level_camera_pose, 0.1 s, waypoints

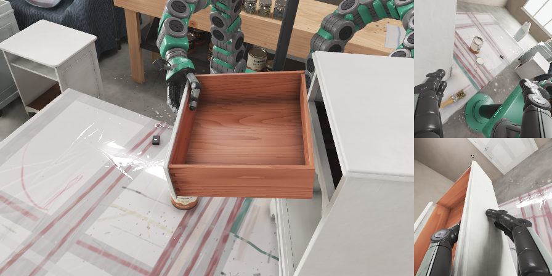R -20 621 728, 23 34 -91, -66 75 11, 19, tips 0 -16 145, 12 13 146, -12 28 147. L 453 767 960, -78 62 -4, -33 -36 87, 126, tips 0 75 145, 12 -74 147, -12 -74 147. Camera 1192, 4 71 71, 100 -5 0
R495655432523534409434575511019t500500500i500500500m500500500 L613692490422562496467464587126t500500500i500500500m500500500

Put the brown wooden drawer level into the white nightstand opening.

R500654432524532408436576510003t500526485i500492497m500465486
